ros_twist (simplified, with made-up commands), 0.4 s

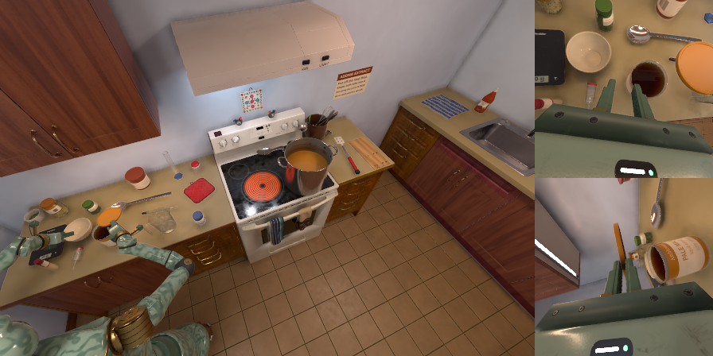R 615 -95 222, 89 41 -18, -16 -8 -98, 9. L 636 121 236, 58 -16 -80, -26 -97 1, 30. Base. Camera -188 -676 1234, 58 -22 -79, -39 -92 -3

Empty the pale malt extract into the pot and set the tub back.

right_twist: {linear: {x: -0.004, y: -0.215, z: 0.132}, angular: {x: 0.00, y: 0.04, z: -0.12}}
right_gripper: {position: 0.000}
left_twist: {linear: {x: -0.002, y: -0.136, z: -0.087}, angular: {x: 0.00, y: 0.00, z: 0.00}}
left_gripper: {position: 0.030}
cmd_vel: {linear: {x: 0.000, y: 0.000}, angular: {z: 0.000}}
